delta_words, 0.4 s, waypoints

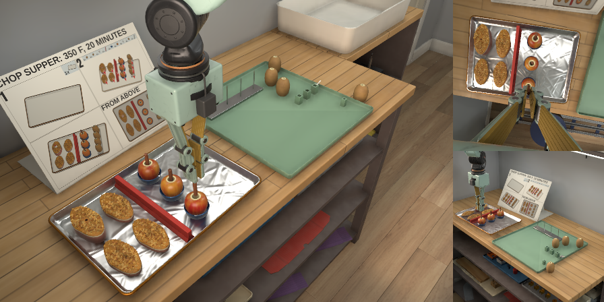R -76 589 631, 1 100 0, 66 -1 75, 7. Camera 728, -1 65 76, 100 1 0

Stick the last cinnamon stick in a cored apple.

R down 33 tipleft 1 close 7
